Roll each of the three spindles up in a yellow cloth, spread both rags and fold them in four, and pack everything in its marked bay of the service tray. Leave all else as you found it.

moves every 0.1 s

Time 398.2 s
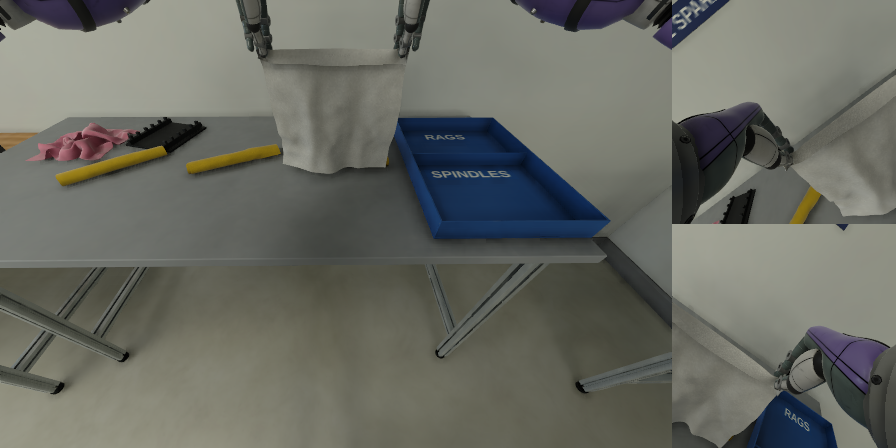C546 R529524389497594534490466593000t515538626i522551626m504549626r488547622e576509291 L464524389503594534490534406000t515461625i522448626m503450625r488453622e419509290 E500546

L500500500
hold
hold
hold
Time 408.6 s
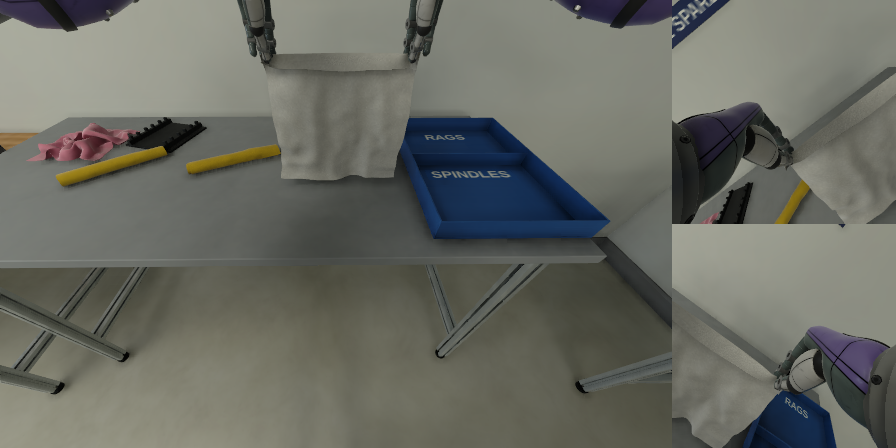C546 R533524383496595532490468594000t515538626i522551626m504549626r488547622e582507287 L467524382504595532490533406000t515461625i522448626m504450626r488453622e416508288 E500546

R502486528506500500500 L501486528505499500500
R502490529505500500500 L501490529505499500500
R501494530505501501500 L500493530505500500500
R501498531505501501500 L500497531505500499500
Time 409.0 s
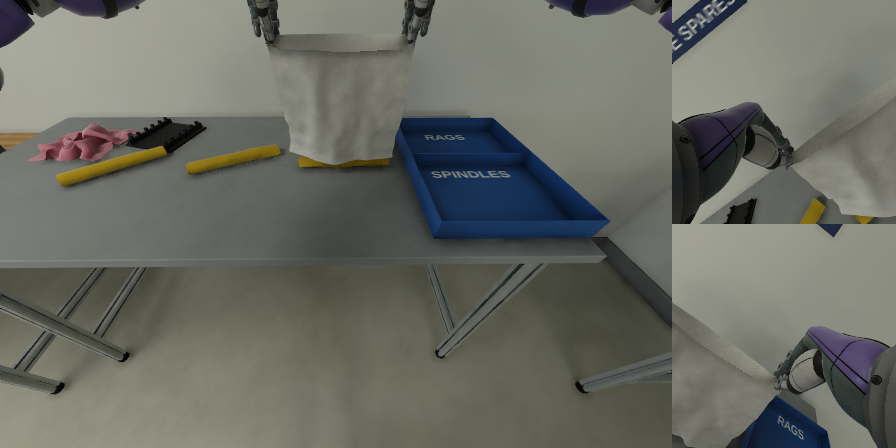C546 R533519395495592538490461592000t515538626i522551626m504549626r488547622e573507292 L467519394504592538490538408000t515461625i522448626m504450626r488453622e426508292 E500546

R500500532505500500500 L500500532505500499500
R500501529504500500500 L500501529505500500500
R500500526504500500500 L500500526505500500500
R500499522504500500500 L500500522504500500500
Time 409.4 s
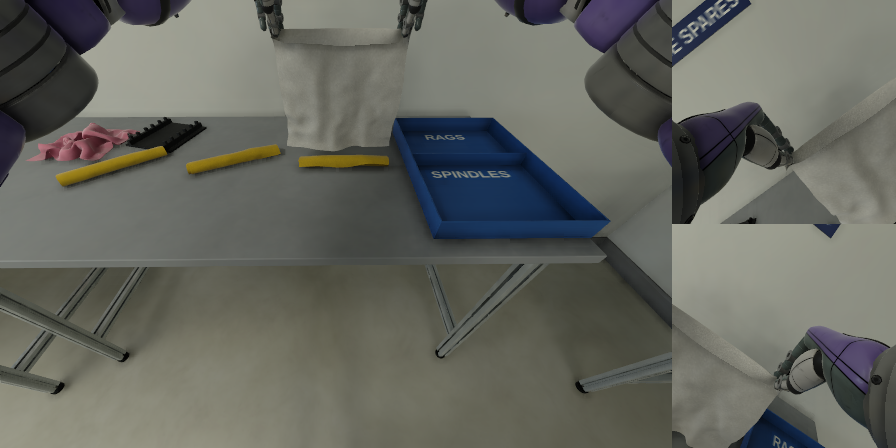C546 R533519406495590543490457590000t515538626i522551626m504549626r488547622e557509296 L468518405505590543490543410000t515461625i522448626m504450626r488453622e441509296 E500546

R500501513e455498502 L499501515e548497501
R500502505e475498500 L500501507502499500500e531497499
Le511499499
hold
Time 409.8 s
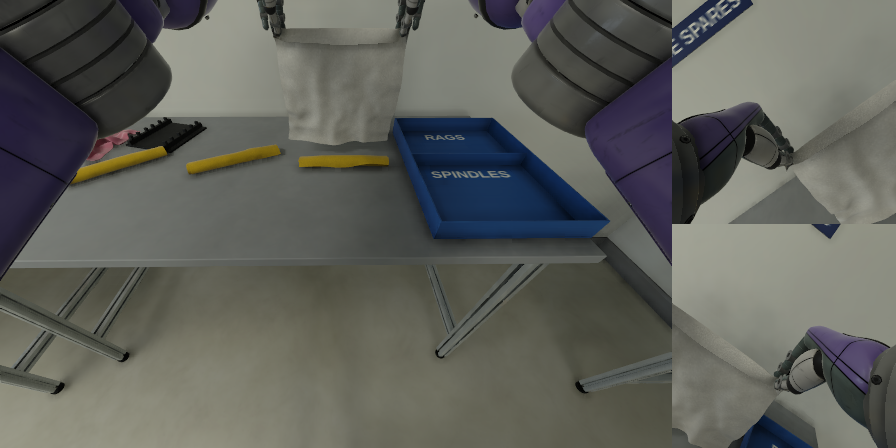C546 R533519411495589545490455589000t515538626i522551626m504549626r488547622e545508297 L468519410505589546491546412000t515461625i522448626m504450626r488453622e454509296 E500546

hold
hold
hold
hold
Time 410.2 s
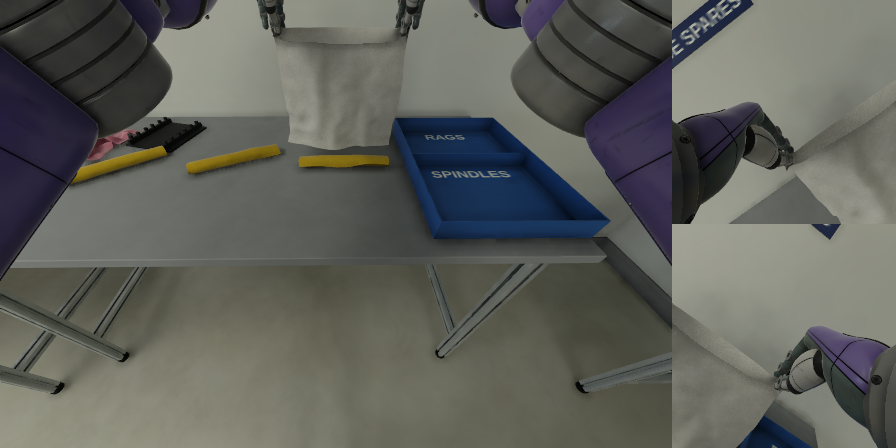C546 R533519411495589545490454588000t515538626i522551626m504549626r488547622e545508297 L468519410505589546491546412000t515461625i522448626m504450626r488453622e454508296 E500546

hold
hold
hold
hold
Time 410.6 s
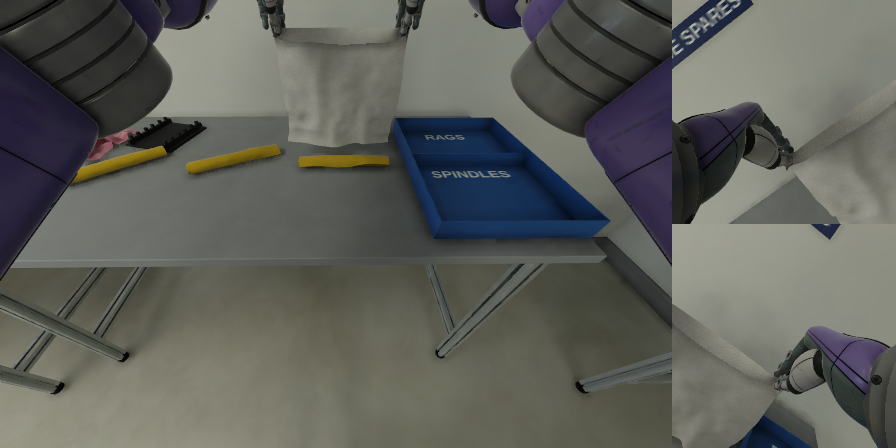C546 R533519411495589545490454588000t515538626i522551626m504549626r488547622e545508297 L468519410505589546491546412000t515461625i522448626m504450626r488453622e454508296 E500546

L499500500
hold
hold
hold
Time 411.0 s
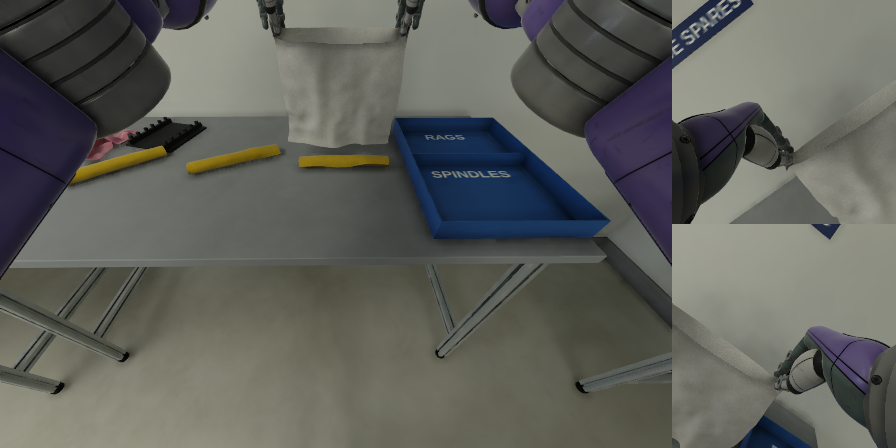C546 R533519411495589545490454588000t515538626i522551626m504549626r488547622e545508297 L467519410505589546491546412000t515461625i522448626m504450626r488453622e454509296 E500546

hold
hold
hold
hold
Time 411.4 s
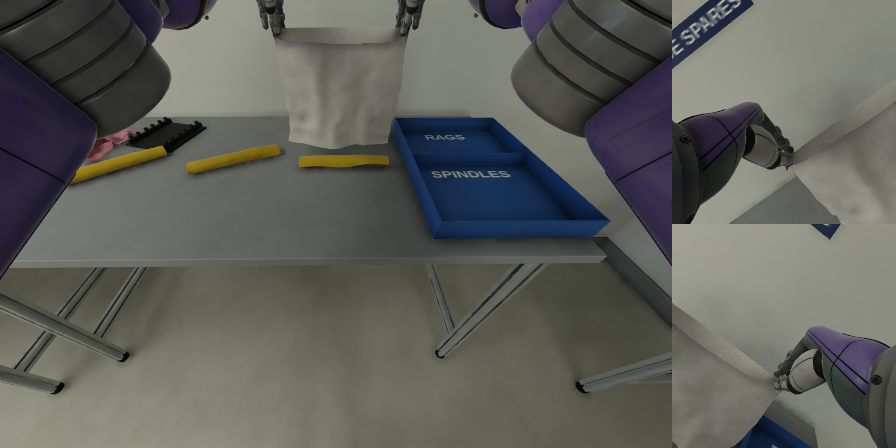C546 R533519411495589545490454588000t515538626i522551626m504549626r488547622e545508297 L467519410505589546491546412000t515461625i522448626m504450626r488453622e454509296 E500546

hold
hold
hold
hold
